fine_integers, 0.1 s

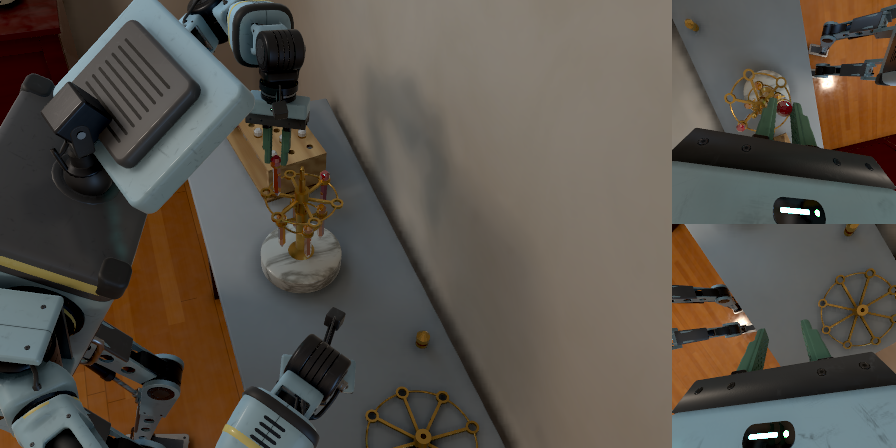R 478 -169 220, 0 43 -90, 100 -3 -1, 46. L 375 226 348, -3 -26 -97, -99 11 0, 20. Base. Camera 481 -730 1220, 1 67 -74, 100 3 5
47782,-16925,22007,-20057,-19473,-4411,4647,37528,22599,34831,19579,-21904,2597,2012,0,0,0

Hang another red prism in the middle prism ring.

47773,-16925,22026,-20054,-19472,-4421,4647,37857,19978,33729,18939,-22349,2632,24,-5,7,0
